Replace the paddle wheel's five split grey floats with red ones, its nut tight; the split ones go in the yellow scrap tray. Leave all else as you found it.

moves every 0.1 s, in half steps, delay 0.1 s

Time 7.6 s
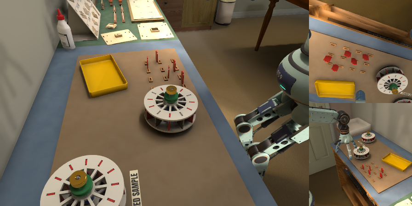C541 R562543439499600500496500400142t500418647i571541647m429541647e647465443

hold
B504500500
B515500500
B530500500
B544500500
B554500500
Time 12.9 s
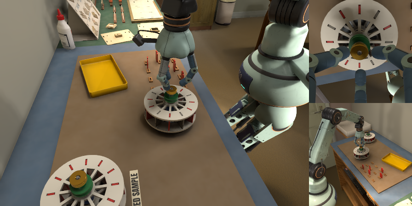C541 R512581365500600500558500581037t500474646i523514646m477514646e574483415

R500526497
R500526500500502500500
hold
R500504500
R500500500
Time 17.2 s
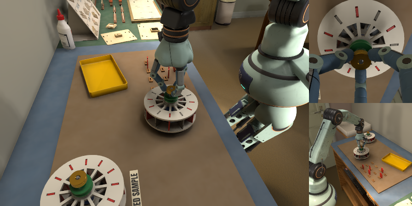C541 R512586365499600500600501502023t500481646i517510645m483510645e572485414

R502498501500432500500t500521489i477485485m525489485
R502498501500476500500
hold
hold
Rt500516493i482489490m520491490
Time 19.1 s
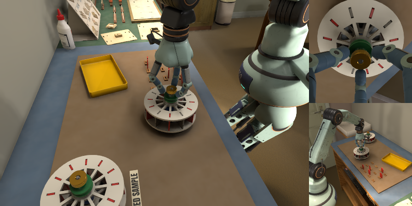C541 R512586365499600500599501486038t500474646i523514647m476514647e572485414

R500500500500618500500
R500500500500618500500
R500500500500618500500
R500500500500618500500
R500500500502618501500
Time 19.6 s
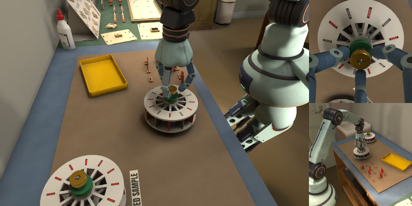C541 R512586365500600500542500409038t500474646i523514647m476514647e572485414

R500500500502620501500
R500500500500616500500
R500500500499618502500
R500500500499620502500
R500500500500620500500
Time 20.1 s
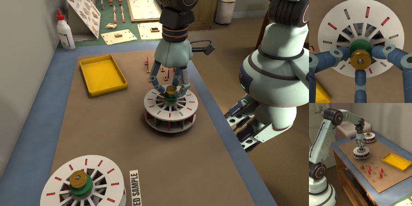C541 R512586365500600500437500422038t500474646i523514647m476514647e572485414

R500500500500620500500
R500500500500620500500
R500500500500618500500
R500500500500620500500
R500500500502620501500
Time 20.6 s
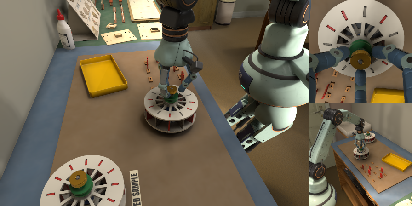C541 R512586365501600500403501522038t500474646i523514647m476514647e572485414

R500500500502620501500
R500500500499616502500
R500500500499618502500
R502500501500616500500
R500500500500616500500
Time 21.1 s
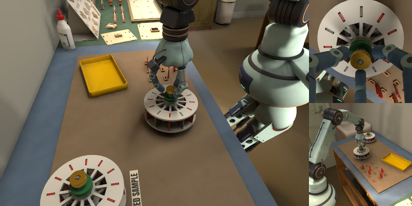C541 R512586365500600499478501598038t500474646i523514647m476514647e572485414

R500500500502620501500
R500500500502612501500
R500500500500570500500
hold
hold
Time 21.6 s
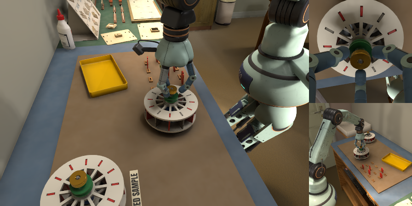C541 R512586365500600499560501580038t500474646i523514647m476514647e572485414

hold
Rt500505500i495497500m505497500
hold
Rt500505500i495497500m505497500
Rt500505500i495497500m505497500
Rt500499500i495497500m505497500
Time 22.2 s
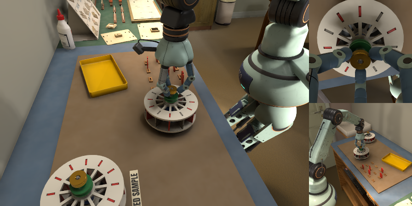C541 R512586365500600499560501580028t500478647i519511647m481511647e572485414

Rt500504498i494496497m506496497
Rt500510495i488493493m512493493
Rt500515494i483491490m517490490
R498500499500474500500t500514494
R500498500500426500500m516491491
R500498500500394500500t500512495i485490491
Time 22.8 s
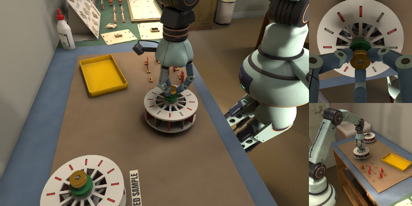C541 R512586365500600499546501589024t500480646i517511646m482510647e572485414

R500498500500386500500
R500498500500380500500
R500498500498380499500
R500498500500382497500
R500498500500380500500
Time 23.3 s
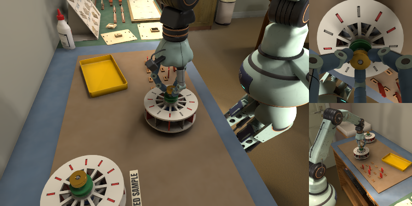C541 R512586365500600499443501582024t500480646i517511646m482509647e572485414

R501498498500382500500i486489492m517492491
R502498501500382500500
R500498500500380500500
R500498500501380498500
R500498500501382498500
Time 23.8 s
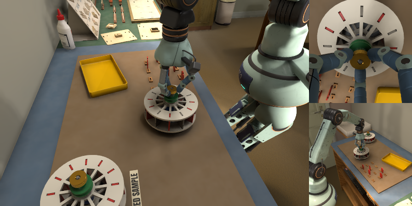C541 R512586365500600500401500485024t500480646i517510646m482510646e572485414

R500498500498382499500
R500498500498382499500
R500498500500382500500
R500498500500382500500
R500498500500382500500
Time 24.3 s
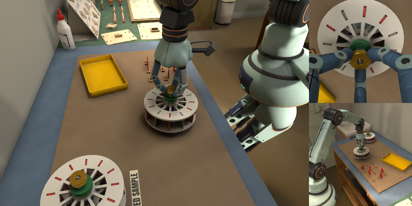C541 R512586365500600500470500405024t500480646i517510646m483510646e572485414

R500498500500380500500
R500498500500380500500
R500498500501382498500
R500498500501380498500
R500498500500382500500
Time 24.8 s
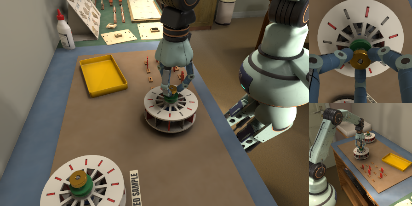C541 R512586365500600501572501431024t500480646i517510646m483510646e572485414

R500498500498380499500
R500498500498380499500
R500498500500382500500
R500498500500408500500
R500498500500454500500
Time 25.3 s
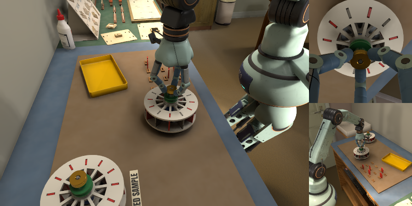C541 R512586365499600500595501532024t500480646i517510646m483510646e573485414

hold
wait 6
Rt500506497i492495496m508496496
Rt500499500i499500500m501500500
Rt500498500i502501500m498501500
Rt500496500i504502500m497502500
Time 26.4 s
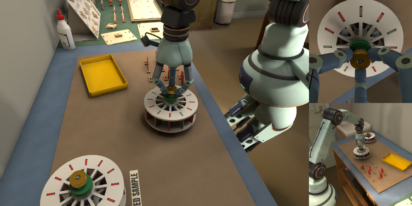C541 R512585365499600500591501542027t500478646i519511647m481511647e573485414

hold
Rt500498500
Rm498501500
hold
R500500500500526500500t500499500
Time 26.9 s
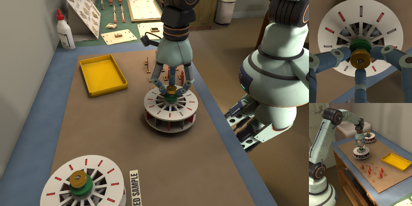C541 R512585365499600500591501542034t500475646i522513647m478513647e573485414

R500500500500574500500
R500500500500606500500
R500500500500616500500
R500500500500616500500
R500500500502616501500
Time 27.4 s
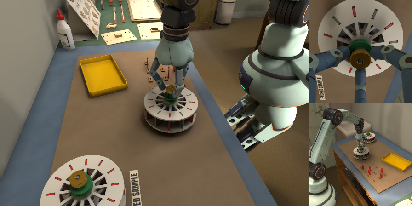C541 R512585365500600500589500454035t500474646i522513647m478513647e573485414

R500500500502618501500
R501500498500618500500
R500500500500620500500
R500500500500618500500
R500500500500616500500
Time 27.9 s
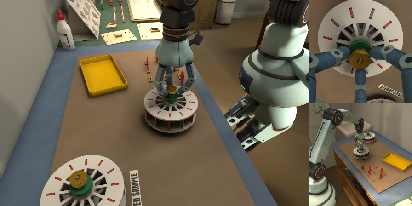C541 R512585365500600501498501400035t500474646i522513647m478513647e572485414

R500500500502618501500
R500500500502618501500
R500500500499618502500
R500498500499616502500
R500498500500618500500
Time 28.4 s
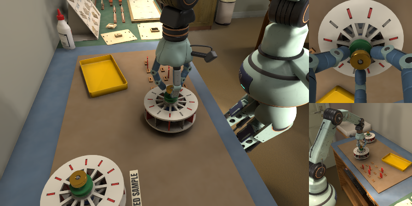C541 R512585365501600500405501468035t500474646i522513647m478513647e572485414

R500500500500618500500
R500502500500618500500
R500500500502620501500
R500500500502620501500
R500500500499618502500
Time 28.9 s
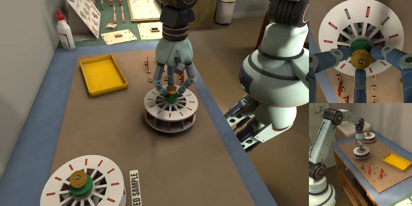C541 R512585365501600500422500562035t500474646i522513647m478513647e572485414

R500500500499620502500
R500500500500618500500
R500500500500616500500
R500500500502616501500
R500500500502618501500
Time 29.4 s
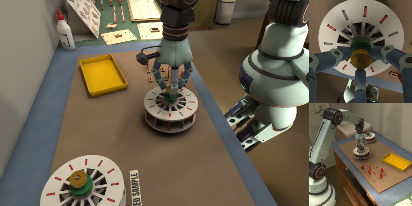C541 R512585365500600499522501598035t500474646i522513647m478513647e573485414

R500500500500592500500
R500500500500544500500
hold
hold
R500500500500500500500
hold
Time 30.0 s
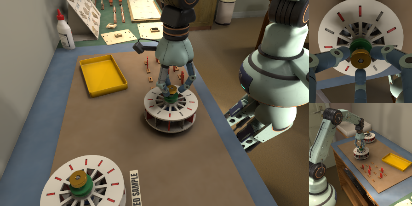C541 R512585365500600500560501580035t500474646i522513647m478513647e573485414

Rt500505500i495497500m504497500
hold
Rm504497500
Rt500505500i500500499m505498500
Rt500503499i495497498m504498498
Rt500507497i488493495m510495495
Rt500508496i486492494m512493494
Rt500508496
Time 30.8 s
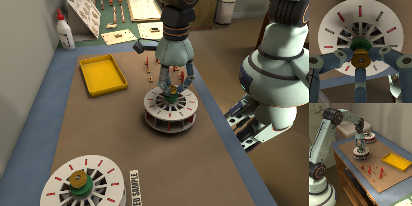C541 R512585365500600500560501580025t500480646i518510647m482510646e573485414

R500500500500474500500
R500500500500426500500
R500500500500392500500
R500500500500382500500t500509497i488492494m513495494
R501498498498382499500t500510496i487491493m514494493
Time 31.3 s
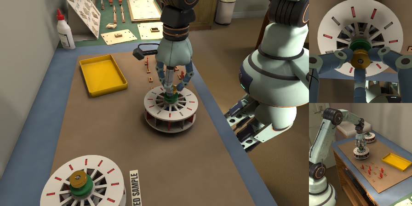C541 R512585365499600500506500600024t500480646i517511647m482509646e573485414

R500498500500380497500t500511495i485490492m516493492
R500500500500382500500t500511495i484489491m517492491
R500500500500382500500
R500498500498380499500
R500500500500380497500
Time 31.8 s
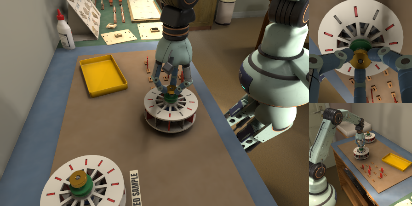C541 R512585365500600500413500549024t500480646i517510646m482509646e572485414

R500500500500382500500
R501498498500384500500
R500498500500380500500
R500500500501382498500
R500498500501382498500
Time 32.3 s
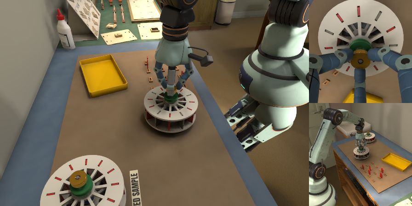C541 R512585365500600500417500444024t500480646i517510646m482509646e572485414

R500498500498380499500
R500498500498382499500
R500498500500380500500
R500500500500380500500
R500498500500380500500
